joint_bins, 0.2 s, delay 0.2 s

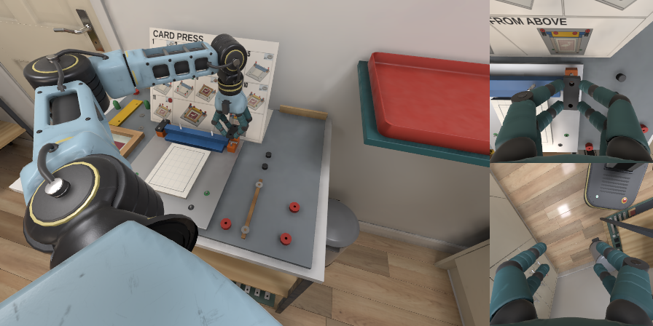R joints 139 91 -129 133 97 -98 -54, 336 -324 153, 0 0 -100, -13 99 0, 70, tips 19 -43 131, 19 43 131, -19 43 131, -19 -43 131. L joints 102 86 -104 103 -90 88 -42, 418 444 96, 0 0 -100, 51 -86 0, 19, tips 18 18 130, 19 -17 130, -19 -19 130, -19 16 129. Torso joints 639. Base. Head 47 50. Camera 105 57 534, 44 47 -77, 73 -68 0

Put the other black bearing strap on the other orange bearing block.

128 128 128 128 128 128 128 160 128 128 128 128 128 128 128 128 128 128 128 128 127 127 128 128 128 128 129 8 128 128 128 128 128 128 128 128 128 128 128 128 128 128 128 128 128 128
